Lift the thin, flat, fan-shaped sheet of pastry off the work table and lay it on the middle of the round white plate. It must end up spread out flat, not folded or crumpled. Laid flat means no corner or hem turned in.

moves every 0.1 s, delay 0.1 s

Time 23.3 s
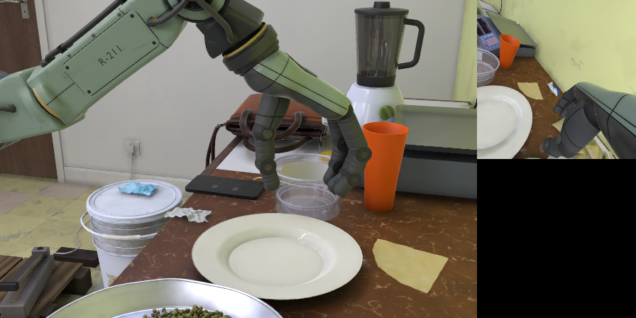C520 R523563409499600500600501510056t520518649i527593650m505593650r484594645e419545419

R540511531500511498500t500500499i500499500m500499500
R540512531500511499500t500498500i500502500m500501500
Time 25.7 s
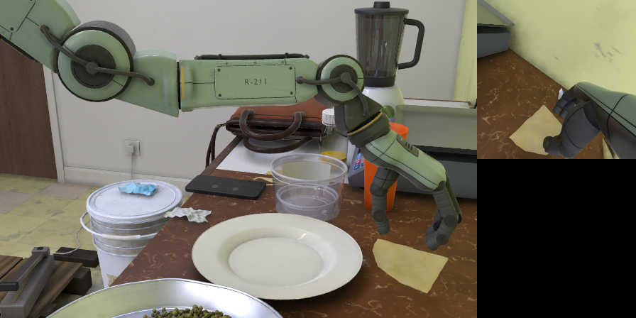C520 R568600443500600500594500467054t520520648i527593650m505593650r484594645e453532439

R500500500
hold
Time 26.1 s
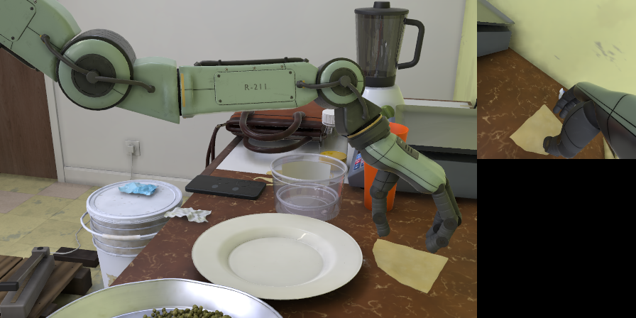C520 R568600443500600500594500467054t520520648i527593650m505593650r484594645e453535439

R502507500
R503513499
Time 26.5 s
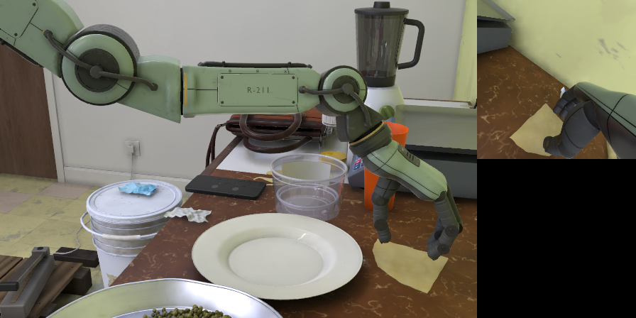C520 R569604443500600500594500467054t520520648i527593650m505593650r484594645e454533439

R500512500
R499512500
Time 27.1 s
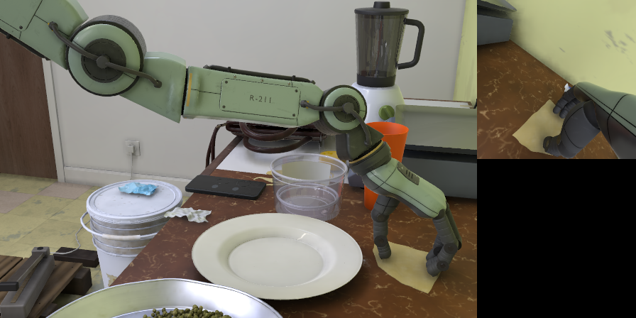C520 R569610443500600500594500467053t520520648i527592650m505592649r484594645e456530440

hold
R499507500t500502500i500499500m500499500r500498500
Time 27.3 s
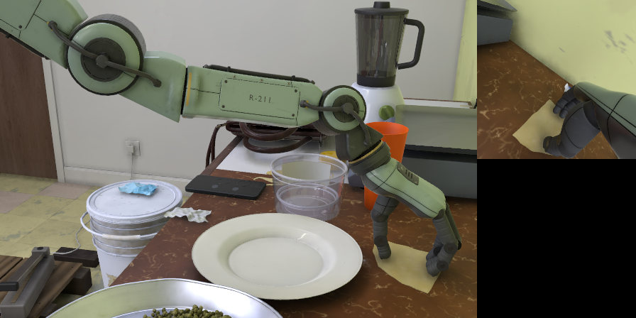C520 R569610443500600500594500467054t520520648i527592650m505592649r484594645e457530440

R499508500t500505500i500495500m500496500r500495500
R498508500r500495500
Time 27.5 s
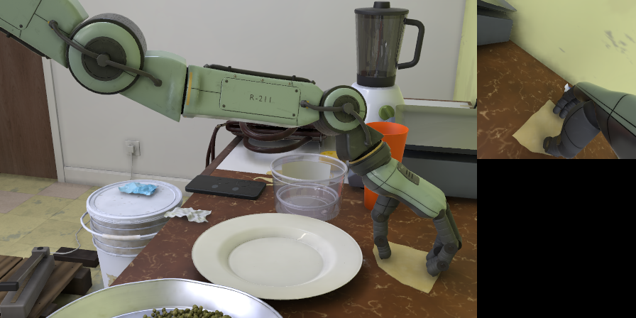C520 R569610443501600500594500467053t519519648i527591650m505592649r484593646e457529440

Rm500496500r500495500
Rt500505500i500496500m500496500r500495500
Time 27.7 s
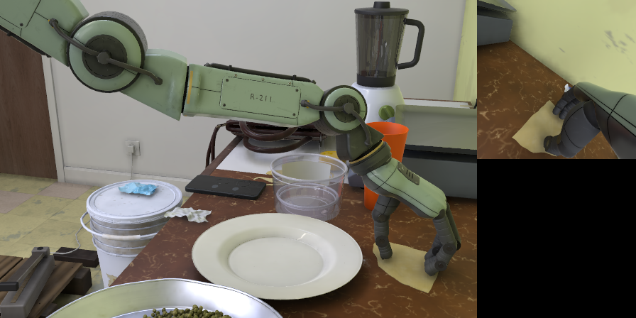C520 R569610443501600500594500467049t519521649i527588650m505589649r484589646e457529440

Ri500496500m500496500r500495500
Ri500496500m500496500r500495500
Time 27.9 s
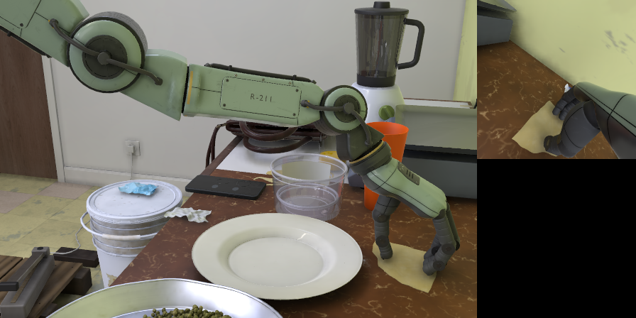C520 R569610443500600500594500467046t519522649i527587650m505586649r484586646e457529440

Rt501505500i500496500m500496500r500495500
Rt501506500i500496500m500496500r500495500
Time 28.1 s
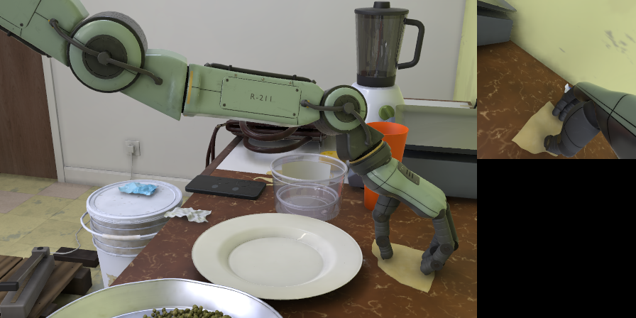C520 R569610443500600500594500467043t519522649i527585650m505584649r484582646e457529440

Ri500496500m500496500r500495500
Rt501507500i500496501m500496501r500495500
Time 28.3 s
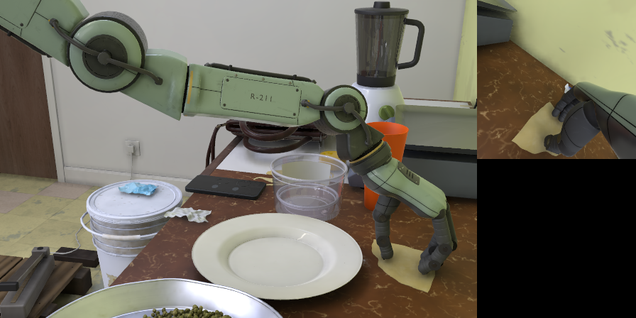C520 R569610443500600501594500467040t519523649i527582650m505581649r484579646e457529440

Ri500496500m500496500r500495500
Rt500507500i500495500m500495500r500495500
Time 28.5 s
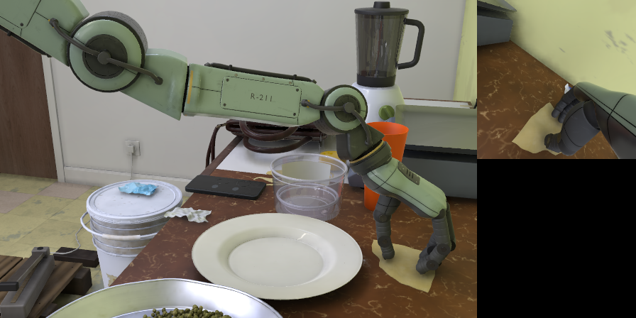C520 R569610443500600501594500467034t519526649i527580650m505579650r484576646e457529440

Rt500507500i500494500m500495500r500495500
Rm500495500r500495500
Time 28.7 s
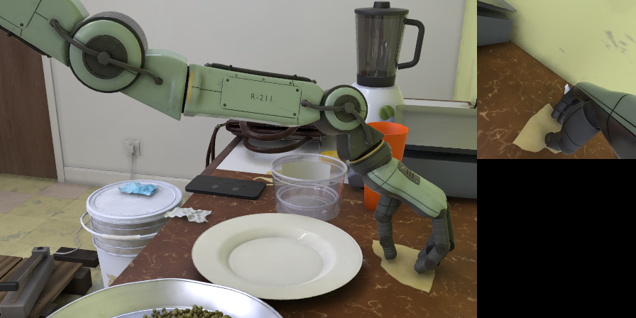C520 R569610443500600501594500467030t519528649i527577650m505576650r484573646e457529440

Rt500508499i500494500m500495500r500495500
Rt500509499i500494500m500495500r500495500
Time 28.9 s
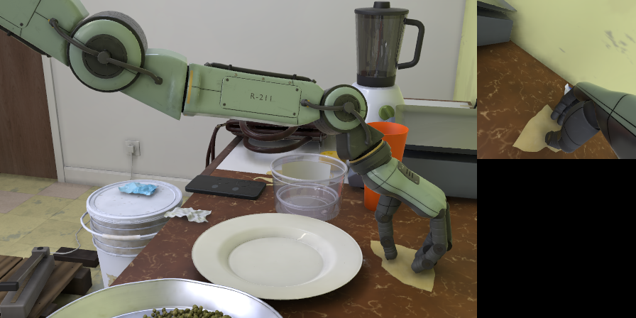C520 R569610443500600501594500467025t519529649i527574650m505572650r484569646e457529440

Rt500509499i501494500m500495500r500495500
Rt500506500i501494500m500495500r500494500
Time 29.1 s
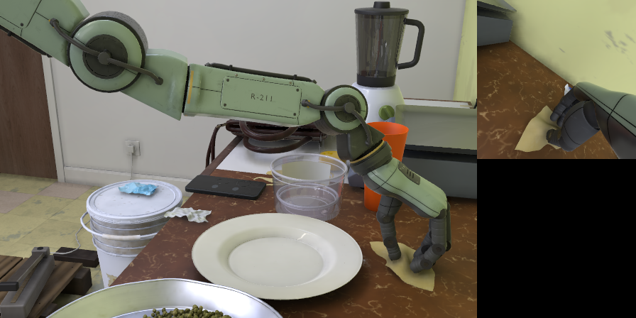C520 R570610443501600501594500467015t519535649i527570650m505569650r484566646e457529440

Rt500505500i500494500m500495500r500494500
R497508500t500506500i500494500m500495500r500495500
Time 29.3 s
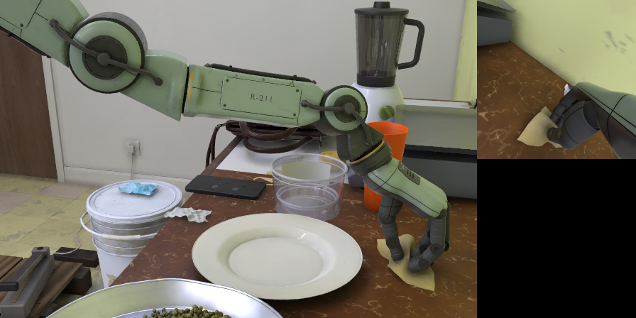C520 R570610443501600500594499467009t519538649i528566650m505566650r484563646e457529440

R497506500t500507500i500494500m500495500
R498503500t500508500i500494499m500495500
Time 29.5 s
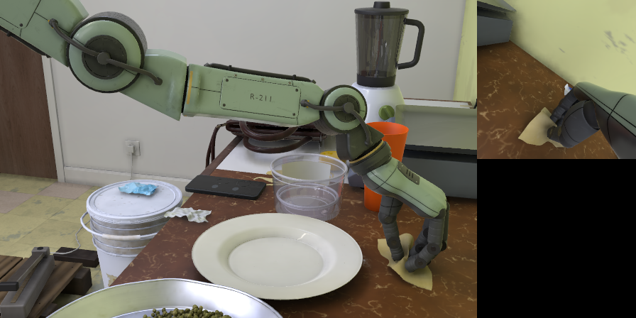C520 R569610443500600500594500467005t519539649i527563651m505563650r484559646e457529440

R498500500t500509499m500496500
R499493499t500509499
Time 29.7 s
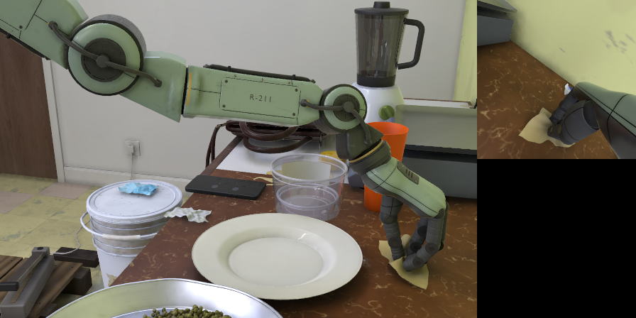C520 R569610443500600500594500467000t519542650i527560650m505561651r484559646e457530440

R499485500t501511497i499494498m500497498
R498475500t502524491i499486494m501493496
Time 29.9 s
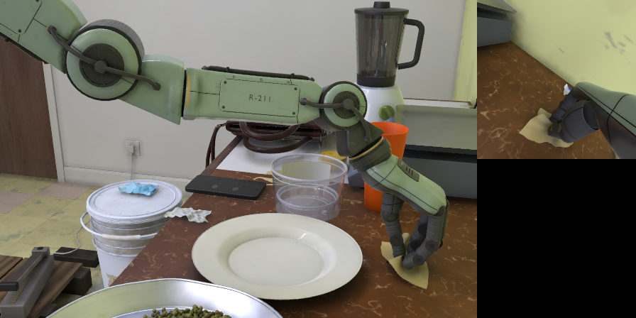C520 R569608443500600500594500467000t519544650i528561650m505560651r484559646e456531439

R495469500t504535485i498479491m501489494
R492467500t504538483i498477490m501489494
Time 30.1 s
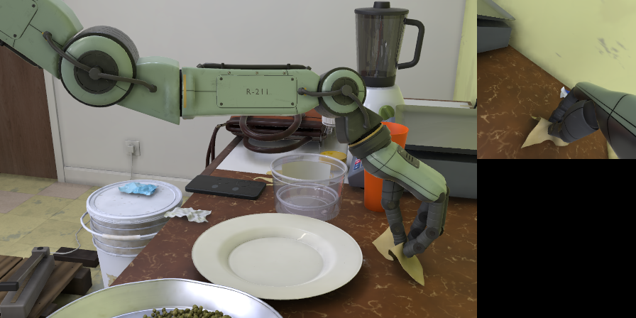C520 R568601443500600500594500467000t520545650i528561650m505559650r484559646e454533439

R490470500
R493482500
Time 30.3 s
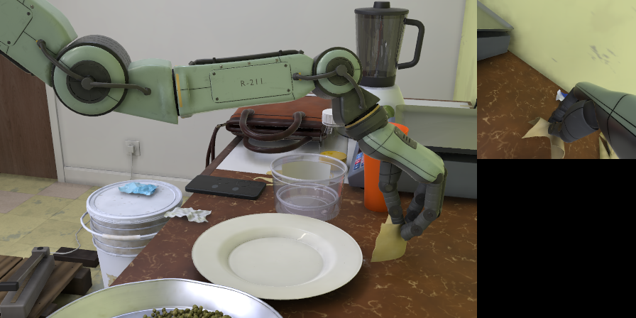C520 R566594443500600500594500467000t519546649i527560650m505558650r484559646e451537439

hold
R500500501
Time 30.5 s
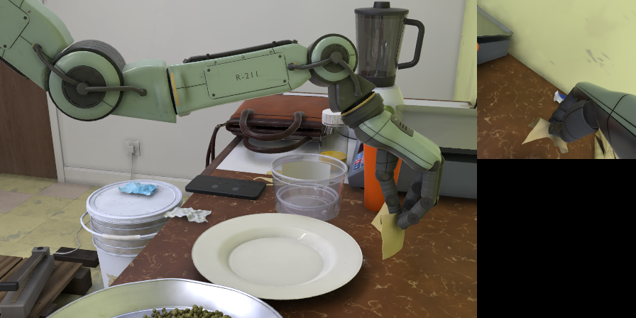C520 R565591443500600500594500467000t519546649i527560650m505558650r484559646e449538439

hold
hold
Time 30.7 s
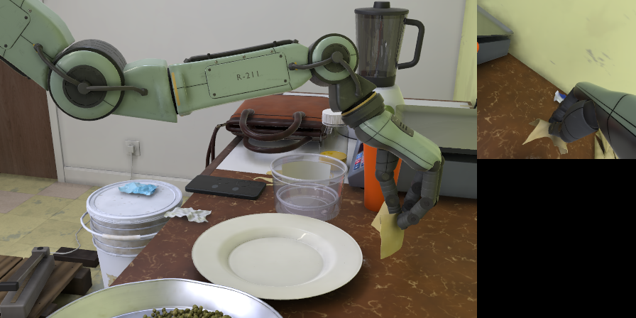C520 R565591443500600500594500467000t519546649i527560650m505558650r484559646e450538439

hold
hold
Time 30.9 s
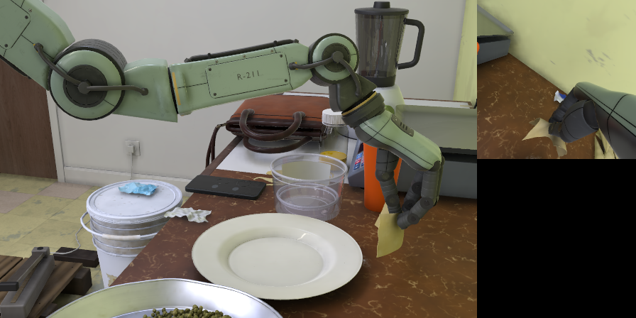C520 R565591443500600500594500467000t519546649i527560650m505558650r484559646e450538439

R486498500
R472497500
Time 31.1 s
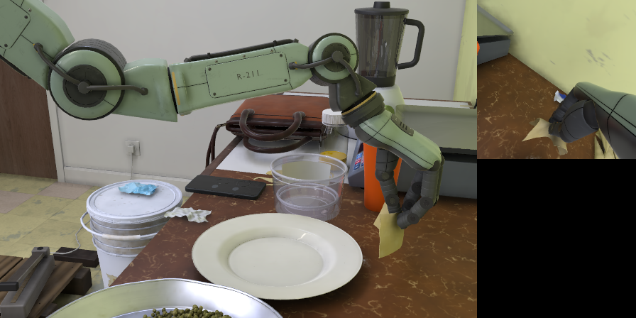C520 R565591443500600500594500467000t519546649i527560650m505558650r484559646e450538439

R462497500
R457496500
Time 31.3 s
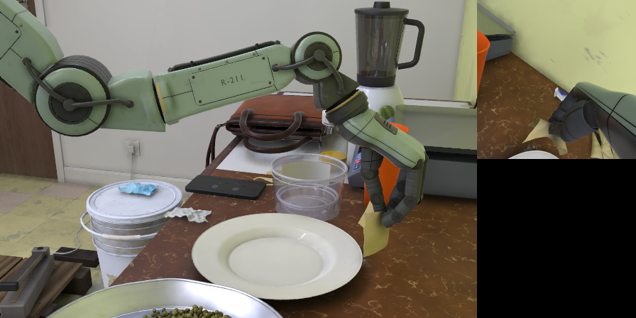C520 R557590443500600500594500467000t519546649i527560650m505558650r484559646e444544439

R453497501
R450499501
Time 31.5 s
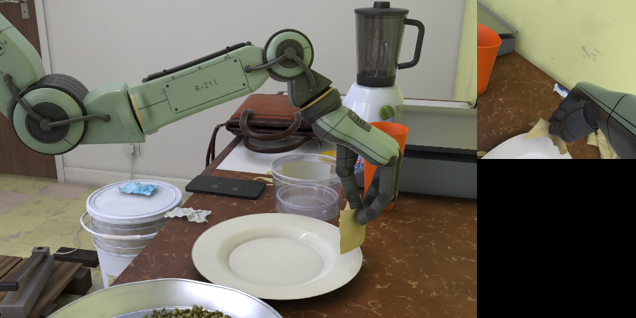C520 R547589443501600500594499467000t519546649i527560650m505558650r484559646e436550438

R448500501
R448502501
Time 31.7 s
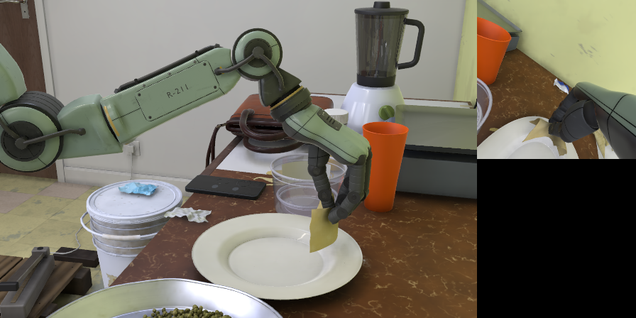C520 R536589443501600500594499467000t519546649i527560650m505558650r484559646e427556438

R453507501
R460515500
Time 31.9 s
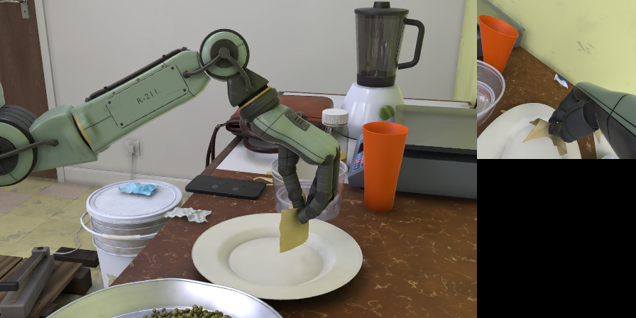C520 R525589443501600500594499467000t519546649i527560650m505558650r484559646e417561437

R474523500
R488529501
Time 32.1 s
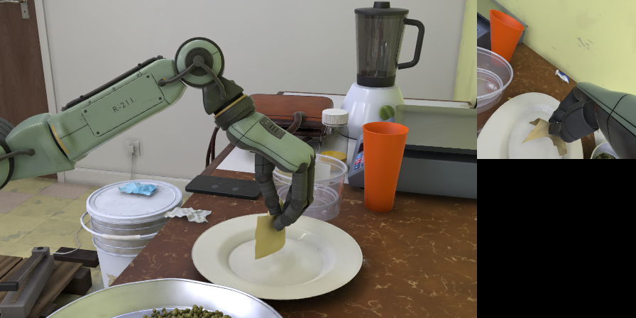C520 R517593443501600500594499467000t519546649i527560650m505558650r484559646e408565436

R497528501
R500524500
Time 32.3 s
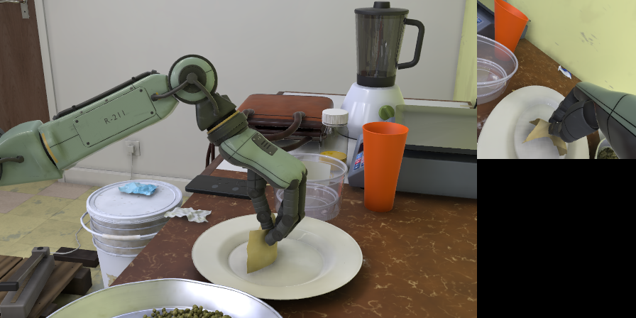C520 R515600444500600500594500467000t519546649i527560650m505558650r484559646e404566436

R499518499
R499513499
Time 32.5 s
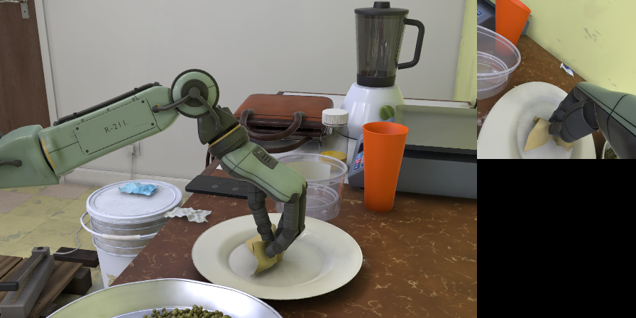C520 R516605444500600500594500467000t519546649i527560650m505558650r484559646e403566436

R500507500
hold
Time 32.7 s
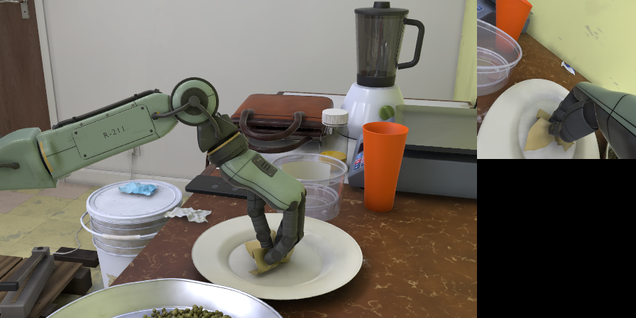C520 R515607443500600500594500467000t519546649i527560650m505558650r484559646e402567435

hold
Ri499478490
Rt504530487i499484493m501495496r500503500
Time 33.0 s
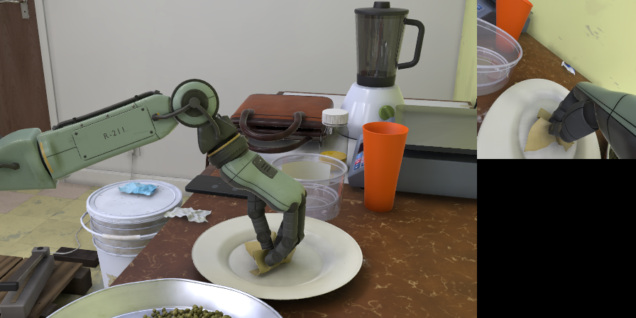C520 R515607443500600500594500467000t519546649i527560650m505558650r484559646e402567435

R500501500t502508495i500502498m500510499r500508500
Rt501487499i501516500m500524502r500521500
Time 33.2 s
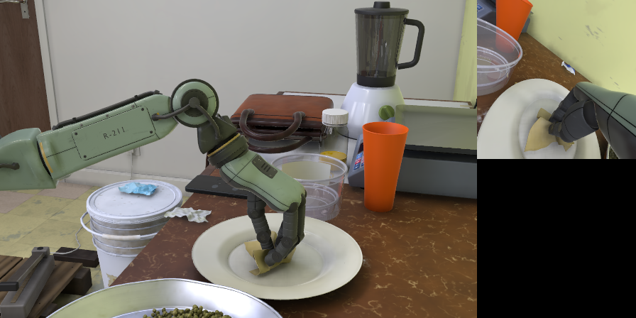C520 R515607443500600500594500467000t519546649i526561650m505558649r484559646e402567435

Rt501481500i502521501m501519501r500517500
Rt501480502i501520500m501516501r500509499
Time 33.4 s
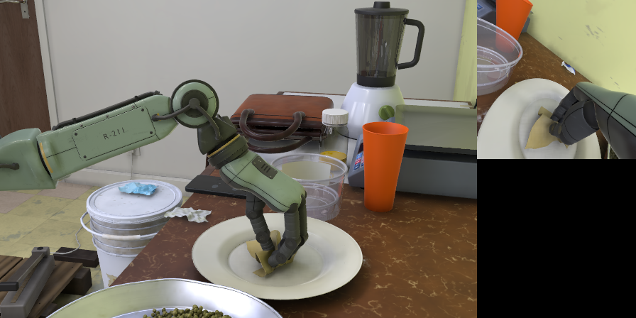C520 R515608443500600500594500467003t519546647i526566650m505569649r484569646e402567435

Rt500491500i501509499m500506499r500508500
Rt500498500i500502499
